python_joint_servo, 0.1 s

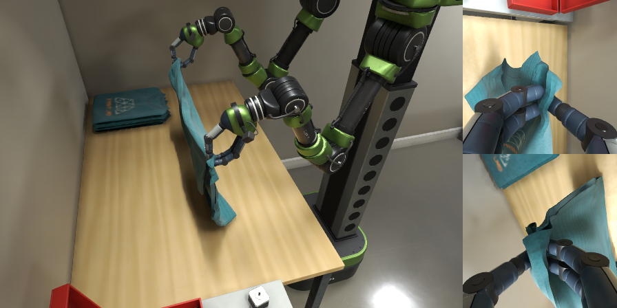R joints 0 22 129 -8 -79 -163, 639 -230 1182, 56 6 -82, -80 30 -52, 3, tips 0 -11 145, 12 9 147, -12 9 146. L joints 19 24 126 22 -78 160, 637 352 1182, 56 6 -83, 82 -16 55, 0, tips 0 12 146, 12 -4 146, -12 -5 146. Torso joints 639. Base. Camera 778 963 1716, -22 -74 -64, -96 28 1
right.servo_j([0.005, 0.388, 2.255, -0.145, -1.375, -2.844])
right.gripper.move(0.003)
right.move_thumb(0.000, -0.011, 0.145)
right.move_index(0.012, 0.009, 0.147)
right.move_middle(-0.012, 0.009, 0.146)
left.servo_j([0.334, 0.416, 2.194, 0.384, -1.361, 2.800])
left.gripper.move(0.000)
left.move_thumb(0.000, 0.012, 0.146)
left.move_index(0.012, -0.004, 0.146)
left.move_middle(-0.012, -0.005, 0.146)
torso.move(0.639)
base.move(0.000, 0.000, 0.000)

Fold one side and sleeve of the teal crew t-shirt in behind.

right.servo_j([0.022, 0.471, 2.216, -0.126, -1.372, -2.847])
right.gripper.move(0.000)
right.move_thumb(0.000, 0.021, 0.124)
right.move_index(0.012, -0.021, 0.131)
right.move_middle(-0.012, -0.017, 0.132)
left.servo_j([0.306, 0.494, 2.163, 0.359, -1.354, 2.823])
left.move_thumb(0.000, -0.022, 0.123)
left.move_index(0.012, 0.022, 0.130)
left.move_middle(-0.012, 0.022, 0.131)
